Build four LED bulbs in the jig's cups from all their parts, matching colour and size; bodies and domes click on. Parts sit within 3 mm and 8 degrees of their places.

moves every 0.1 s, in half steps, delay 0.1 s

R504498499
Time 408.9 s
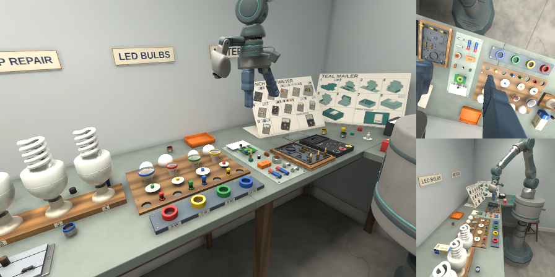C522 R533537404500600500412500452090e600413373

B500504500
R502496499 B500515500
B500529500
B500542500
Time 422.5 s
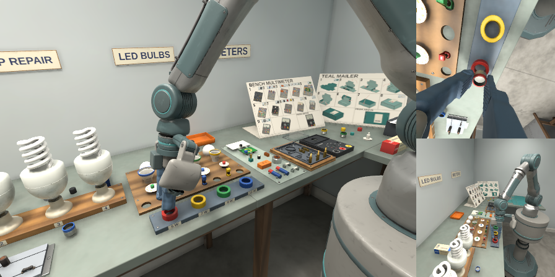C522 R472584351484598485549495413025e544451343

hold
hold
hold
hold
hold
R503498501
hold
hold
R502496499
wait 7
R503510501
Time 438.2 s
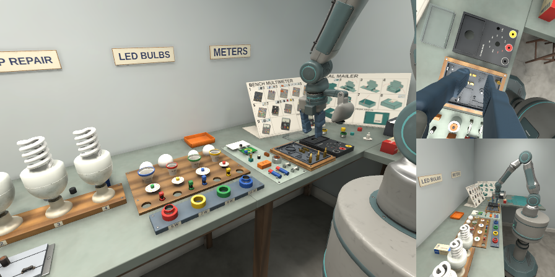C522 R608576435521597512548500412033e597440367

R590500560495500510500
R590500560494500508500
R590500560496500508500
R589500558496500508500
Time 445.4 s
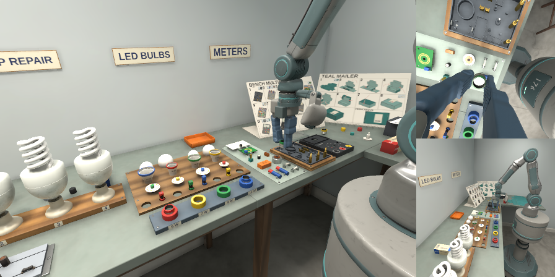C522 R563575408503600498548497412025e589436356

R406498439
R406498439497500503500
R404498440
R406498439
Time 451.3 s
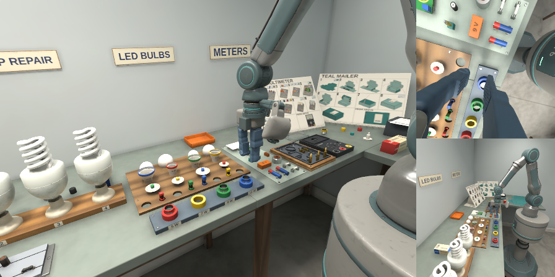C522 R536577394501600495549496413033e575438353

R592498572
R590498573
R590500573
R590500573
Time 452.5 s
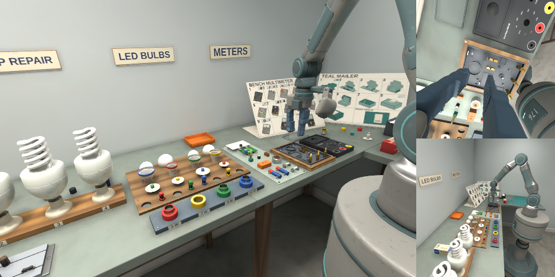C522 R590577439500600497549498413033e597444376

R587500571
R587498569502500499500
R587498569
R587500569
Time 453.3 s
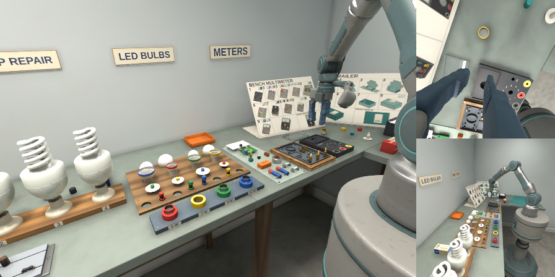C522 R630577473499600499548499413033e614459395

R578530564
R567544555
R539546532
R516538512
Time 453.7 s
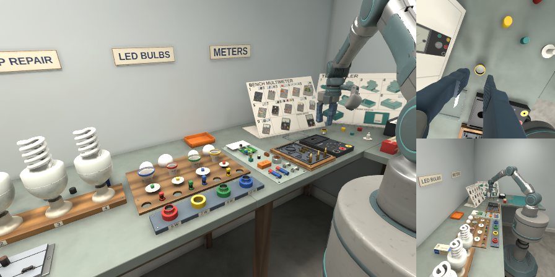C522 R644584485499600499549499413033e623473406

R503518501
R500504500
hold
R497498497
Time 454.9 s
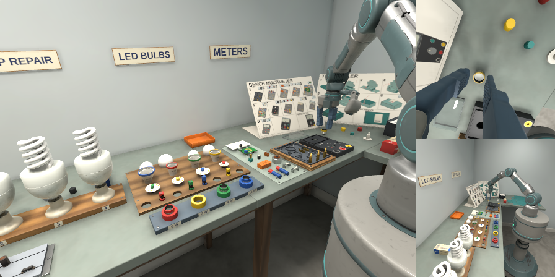C522 R646589487500600500548500413033e625477408

hold
hold
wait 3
R501510496
R501524496
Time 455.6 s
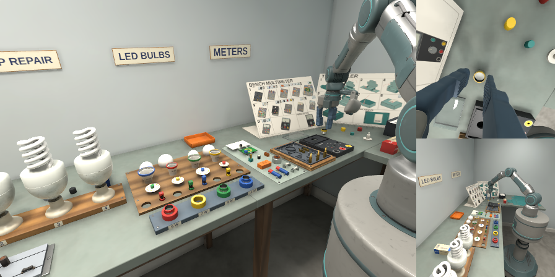C522 R646589487500600500548500413033e624476408

R501528496
R499522498
R497510499502500499500
hold
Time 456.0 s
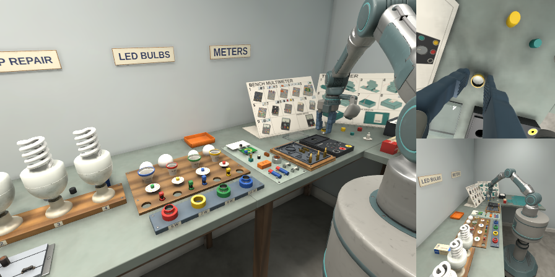C522 R646595487500600500548500413033e625479410

hold
R499496498500500500481
hold
hold
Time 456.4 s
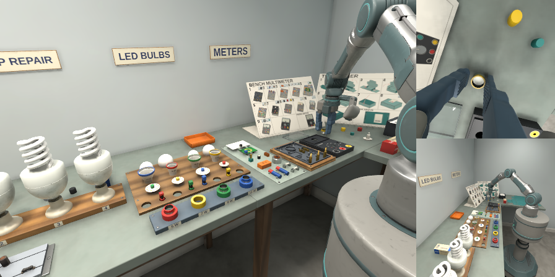C522 R646595487500600500548500413033e625479410

hold
hold
hold
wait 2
R499480496
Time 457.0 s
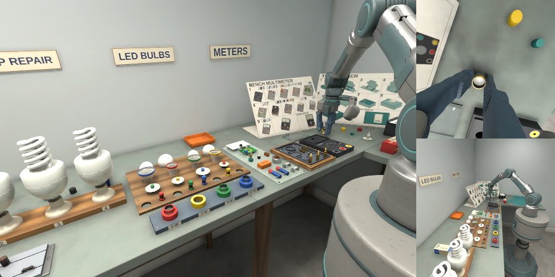C522 R646595487500600500548500413025e625479410

R496460495
R485432486
R468418472
R444424455
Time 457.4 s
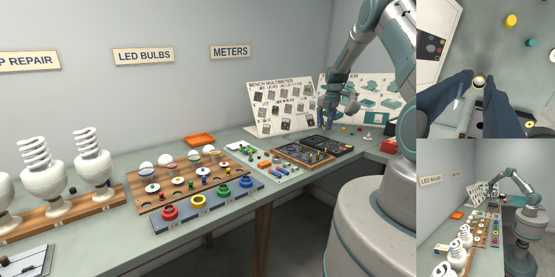C522 R645588486500600500548500412025e624474407

R427446441
R417468434
R413482431
R412492431
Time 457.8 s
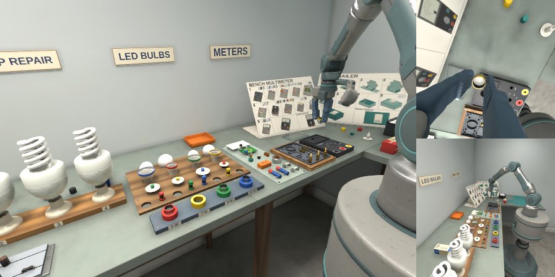C522 R633576476501600501548500412025e615459396

R411496429
R413500429
R413500429498500501500
R411498429
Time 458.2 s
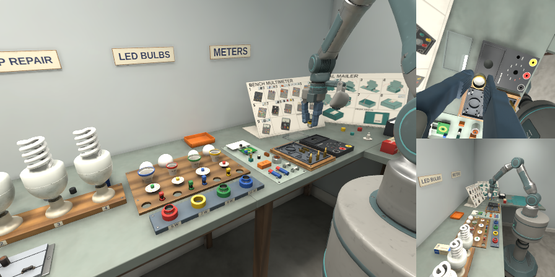C522 R611575459501600501548500412025e606450386

R411498429
R411498429
R411500429
R411500429
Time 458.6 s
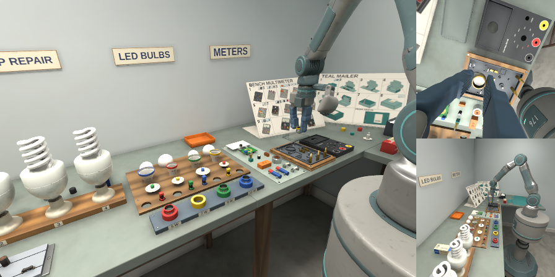C522 R593576444501600500548500412025e598444377

R412500431498500501500
R411498429
R411498429
R411500429
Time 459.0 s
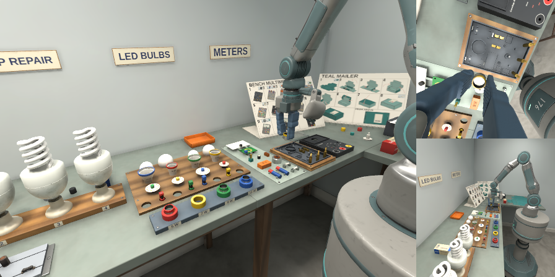C522 R574576428502600500548499412025e590441368

R411500429497498503500
R409500430
R410500432
R412500431
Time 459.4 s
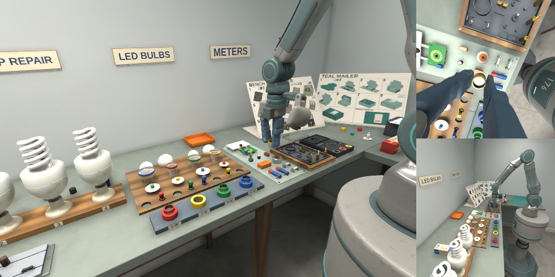C522 R555576413502600499549498413025e583439361

R411500429
R411500429
R411500429
R411500429
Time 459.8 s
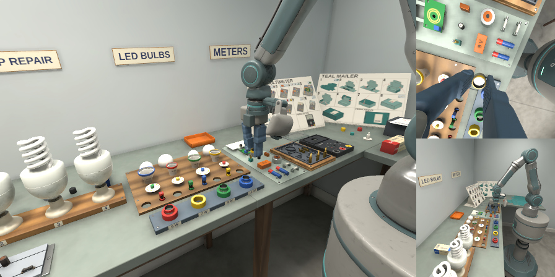C522 R536577398502600499549498413025e575439355

R411500429
R410500432496500501500
R412500431
R411504429
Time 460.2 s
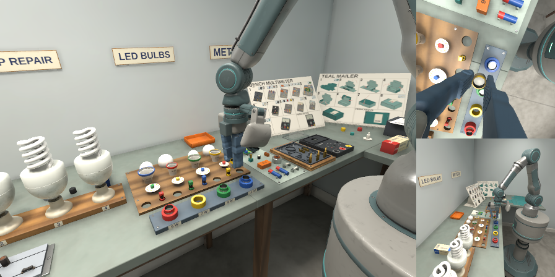C522 R518577383502600499549498413025e567440350

R411508429
R415518434
R423526440
R450530459
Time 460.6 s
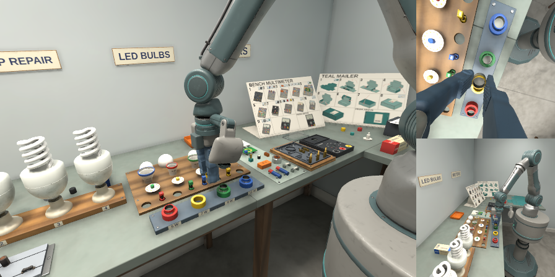C522 R499580368503600498549497413025e555444345

R475530481
R492518494
hold
hold
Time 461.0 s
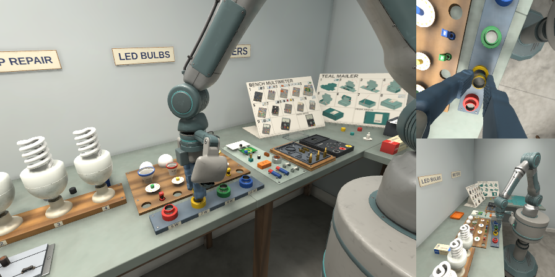C522 R492586362502600497549497413025e548449344

hold
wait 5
R504498501
R505498503
hold
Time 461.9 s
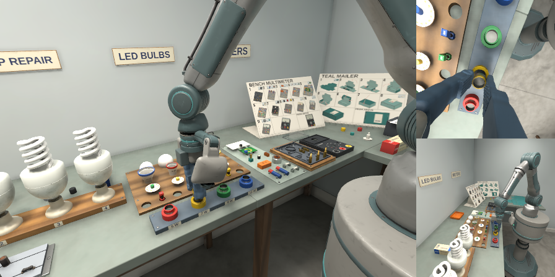C522 R492586362502600497549497413025e548449344

hold
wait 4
R502506499
R502514499500502500500
R502514499
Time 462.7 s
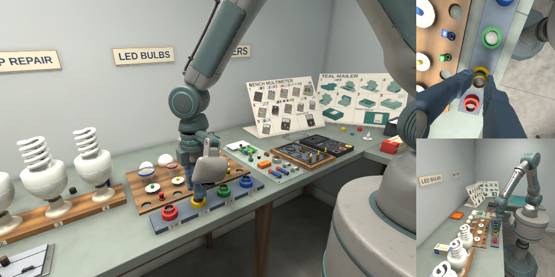C522 R492586362502600497549497413025e547449345

R504510499
R504510499
R502510499
hold
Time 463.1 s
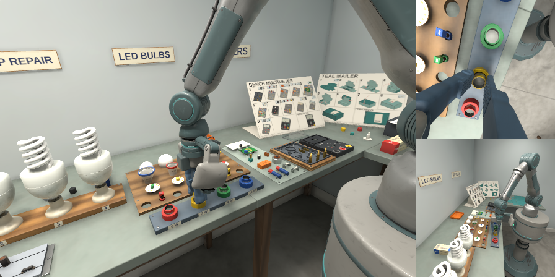C522 R492590362502600497548497412025e545450345

hold
hold
R502498499
R502498499500500500510
R502498499500500500508
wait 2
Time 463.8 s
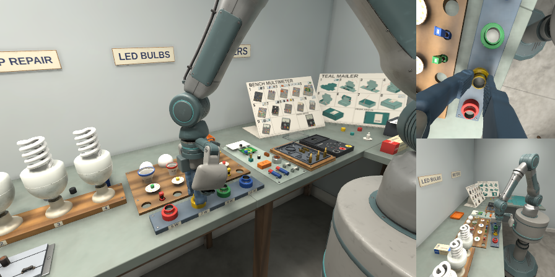C522 R492590362502600497548497412028e545451346

R504496499
R503496497
R505492496
R503478497
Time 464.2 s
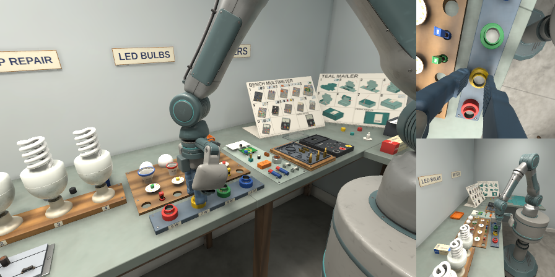C522 R492590362502600497548497412033e545451345

R498464507
R480464538
R464472572503500501515
R453482592
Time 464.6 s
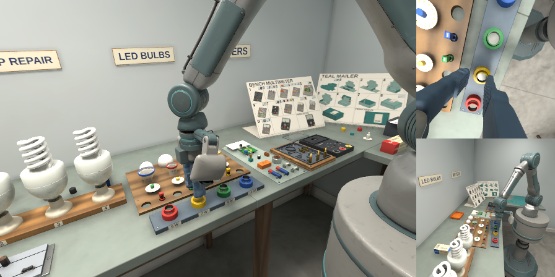C522 R490585365502600497548497412033e548449346

R452488595
R451492597503500501500
R451494597
R451496593505500503500
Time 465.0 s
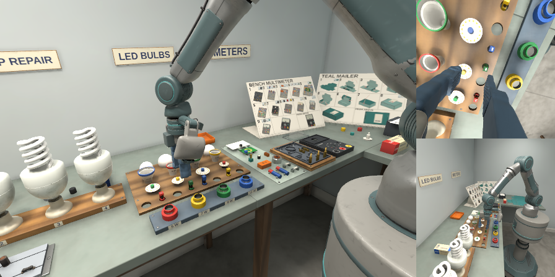C522 R479582385501600498548498412048e542456355

R456500587
R467506563
R482512537
R493508513
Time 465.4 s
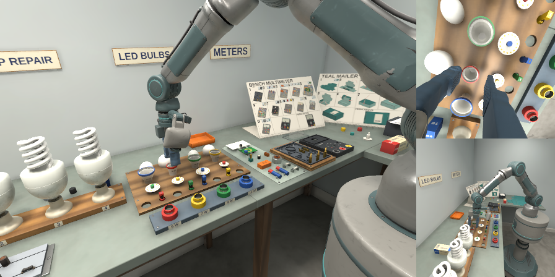C522 R469583403501600499548499412048e536465364

hold
R502496499
hold
hold
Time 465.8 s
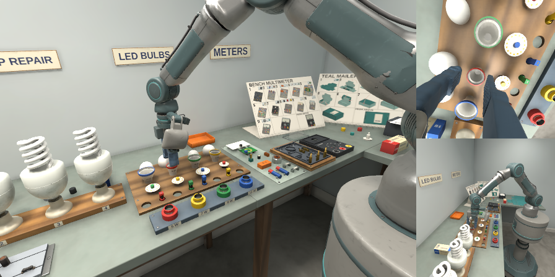C522 R468584405500600500548500412048e535467365

hold
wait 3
R503506495
R502518493
R503528495
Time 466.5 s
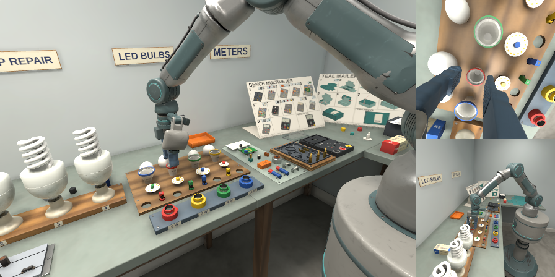C522 R468585405500600500548500412048e535467365

R502532499
R503526501
R503516501
R502506499
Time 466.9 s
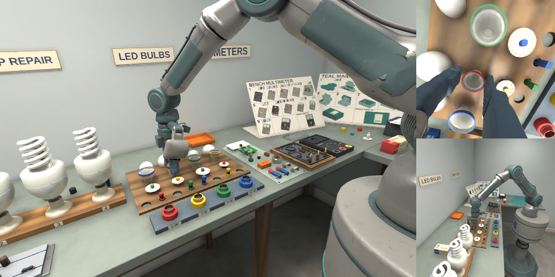C522 R468592405500600500548500412048e533470367

hold
hold
R502496499501500502478
hold
hold
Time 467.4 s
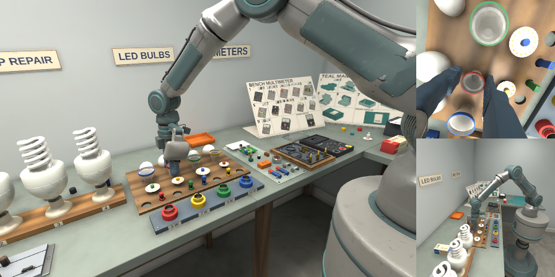C522 R467593405500600500548500412048e533470367

hold
hold
hold
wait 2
R504484499
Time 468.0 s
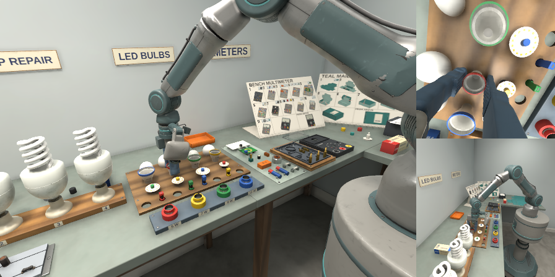C522 R468593405500600500548500412038e533470367

R504468492
R506460465
R510460432499500498500
R512466410497500499500
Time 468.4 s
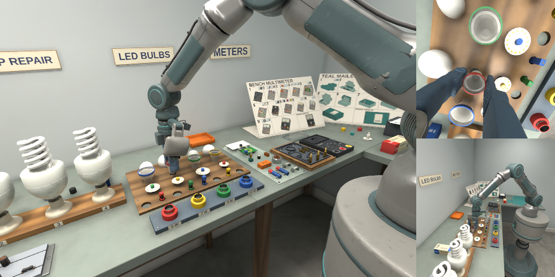C522 R468588402499600500548500412038e535467364

R511476402
R513484400495498497500
R513484400
R513484400496500499500
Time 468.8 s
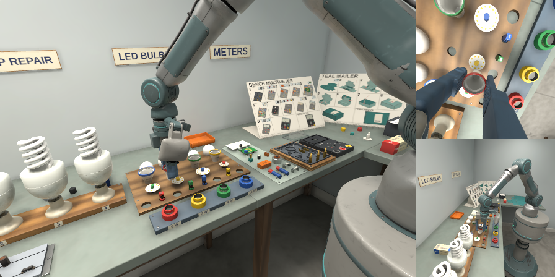C522 R471583381501600499549499413038e538459353

R513484400
R514486403496500499500
R512490410
R509498434
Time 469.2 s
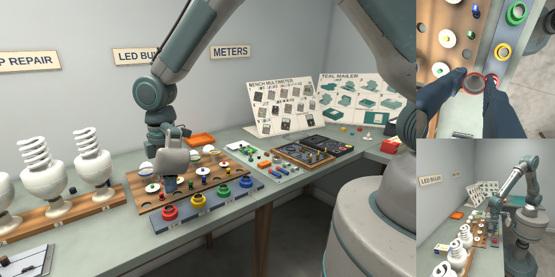C522 R473580360501600497549497413038e541453343

R505504463
R504504486
hold
hold
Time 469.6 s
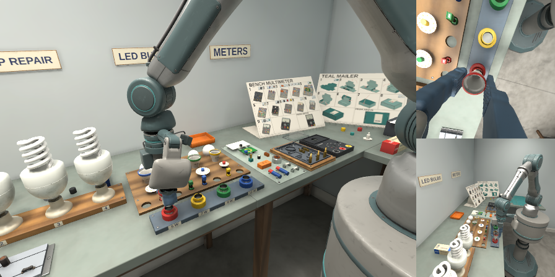C522 R474581351502600496549496413038e541452339

hold
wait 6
R501504497
R501510497
R501510497
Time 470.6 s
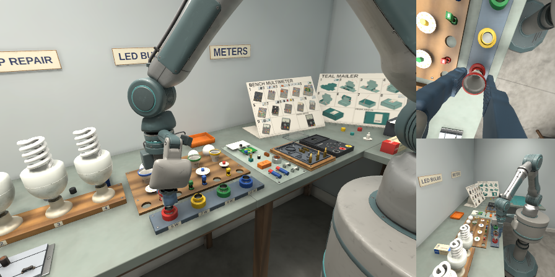C522 R474581351502600496549496413038e541452339

R504506499
R504506499
R504508499
R504512499497500499500
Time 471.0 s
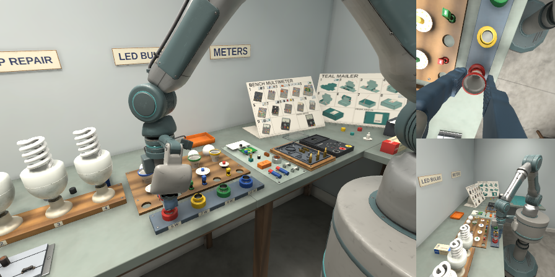C522 R474584350502600496549496413038e540453339

R504514499
R506520498495500497500
R505526496
R507526496
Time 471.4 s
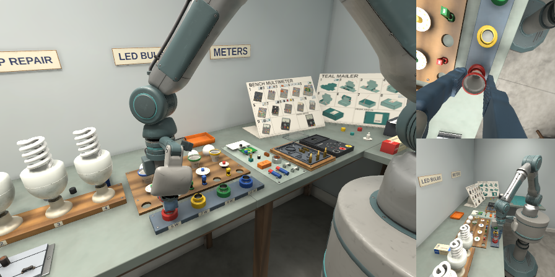C522 R474584350501600496549495413038e539454340

R507524496
R506512498497500497500
R504500499499500498500
R504492499
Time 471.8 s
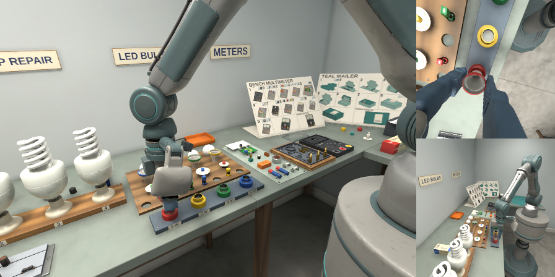C522 R474585351501600496549496413038e539454339

R504488499
R504488499
hold
hold
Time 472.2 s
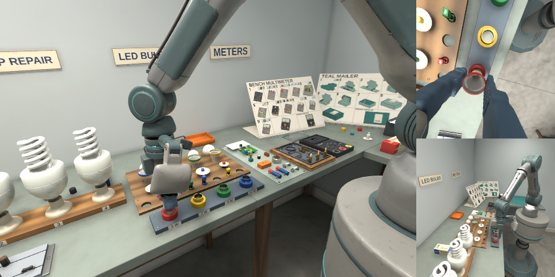C522 R474583351502600495549495413038e540453339

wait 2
R504502499
R504508499
hold
R504500499500502500510
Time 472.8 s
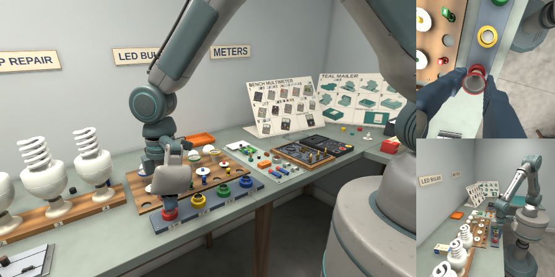C522 R474584351501600496549496413038e540454339

R504498499500502500509
R503498497499500498500
hold
hold
